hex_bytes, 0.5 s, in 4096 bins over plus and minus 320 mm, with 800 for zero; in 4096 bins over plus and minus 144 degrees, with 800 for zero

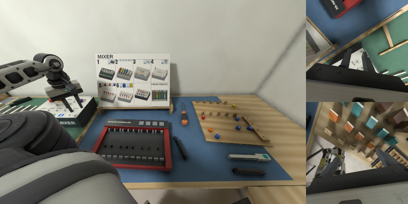R 474 208 -155, 0 100 0, 77 0 -64, 110. L -372 318 376, 0 100 0, -71 0 -70, 32. Base. Head 40 37. Camera 455, 0 60 80, 100 0 0

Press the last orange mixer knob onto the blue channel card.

800800800800800800000B436578008007FC6E7B67800800800800800
